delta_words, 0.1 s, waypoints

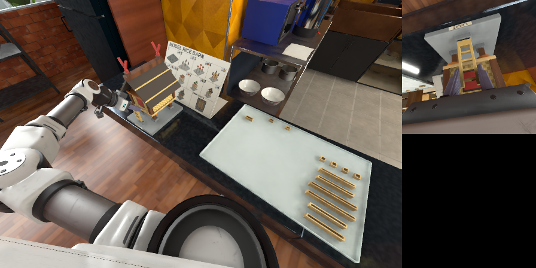R -321 519 570, 36 79 50, -81 0 59, 35. Base. Head 8 52. Camera 649, 0 79 61, 100 0 0

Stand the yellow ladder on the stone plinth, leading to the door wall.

R right 2 down 4 close 10 B500500500 E498500
